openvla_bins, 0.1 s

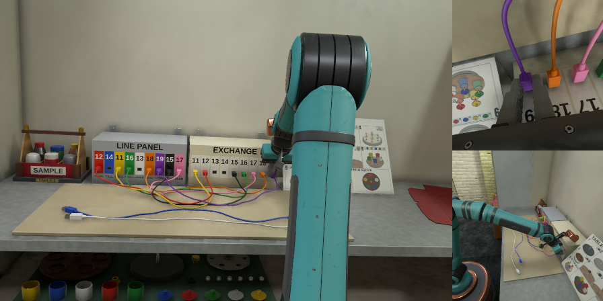R 160 77 1309, -11 69 72, -99 -4 -11, 14. Camera 381, 6 -98 -19

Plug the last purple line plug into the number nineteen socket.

128 128 130 128 128 128 0
